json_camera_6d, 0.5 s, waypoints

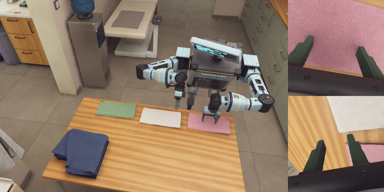R 230 73 1482, -8 94 33, 24 -31 92, 40. L 473 179 1533, 1 73 69, -97 -15 17, 80. Base. Camera 2033, 0 -72 -69
{"right": {"position": [0.230, 0.073, 1.482], "rotation": [-0.968, -0.155, 0.199, 0.239, -0.306, 0.922], "gripper": 0.040}, "left": {"position": [0.473, 0.179, 1.533], "rotation": [-0.224, 0.670, -0.707, -0.974, -0.145, 0.171], "gripper": 0.080}, "base": [0.000, 0.000, 0.000]}

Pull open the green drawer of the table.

{"right": {"position": [0.231, 0.073, 1.482], "rotation": [-0.968, -0.155, 0.199, 0.239, -0.306, 0.921], "gripper": 0.040}, "left": {"position": [0.473, 0.198, 1.552], "rotation": [-0.221, 0.669, -0.710, -0.975, -0.145, 0.167], "gripper": 0.080}, "base": [0.000, 0.000, 0.000]}
